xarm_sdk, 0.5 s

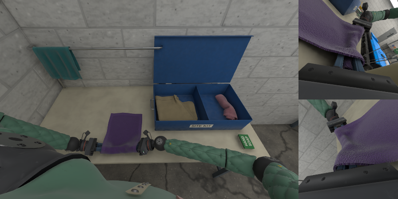R 370 252 34, -35 88 -32, 86 16 -48, 5. L 321 395 30, 35 -88 -33, -75 -47 47, 24. Base. Head 20 49. Camera 133 34 860, 61 22 -76, 34 -94 0
right.set_servo_cartesian([369.9, 252.3, 33.6, -124.2, -54.9, 50.5])
right.set_gripper_position(41)
left.set_servo_cartesian([320.6, 395.3, 29.6, 124.6, -54.8, -7.9])
left.set_gripper_position(185)
base.move(0.0, 0.0, 0.0)
head.move(20.1, 48.8)

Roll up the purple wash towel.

right.set_servo_cartesian([369.0, 252.3, 34.2, -124.3, -55.0, 50.6])
right.set_gripper_position(0)
left.set_servo_cartesian([310.3, 425.7, 35.1, 124.6, -54.9, -8.0])
base.move(0.0, 0.1, 0.0)
